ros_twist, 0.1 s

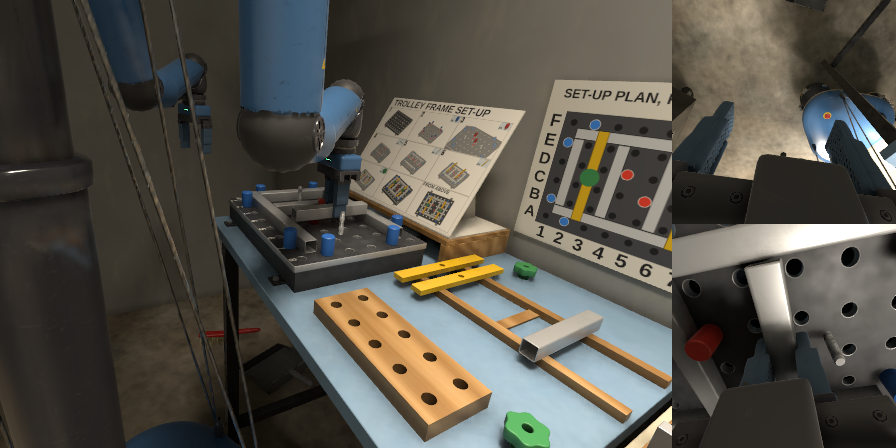R 377 -101 91, 0 0 -100, -40 -91 0, 25. L 433 464 132, 0 0 -100, 0 -100 0, 94. Base. Camera -244 -519 331, 78 52 -34, 58 -81 9

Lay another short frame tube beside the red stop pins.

right_twist: {linear: {x: 0.001, y: 0.002, z: -0.025}, angular: {x: 0.00, y: 0.00, z: 0.00}}
right_gripper: {position: 0.014}
left_twist: {linear: {x: 0.000, y: 0.000, z: 0.000}, angular: {x: 0.00, y: 0.00, z: 0.00}}
left_gripper: {position: 0.094}
cmd_vel: {linear: {x: 0.000, y: 0.000}, angular: {z: 0.00}}
